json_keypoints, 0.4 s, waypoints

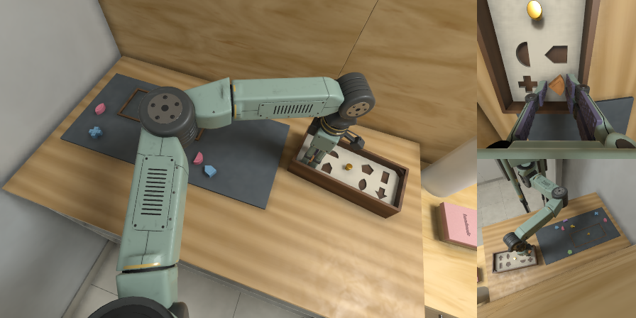R 739 -193 60, 1 1 -100, -99 17 -1, 34. Base. Camera 321 -78 660, 48 12 -87, 33 -94 5
{"arm": {"points": [738.0, -195.0, 180.2, 765.7, -198.1, 60.5, 712.9, -188.9, 60.0]}, "base": [0.0, 0.0, 0.000]}

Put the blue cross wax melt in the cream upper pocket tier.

{"arm": {"points": [738.1, -191.5, 203.3, 765.8, -194.5, 83.6, 713.0, -185.4, 83.1]}, "base": [0.0, 0.1, 0.000]}
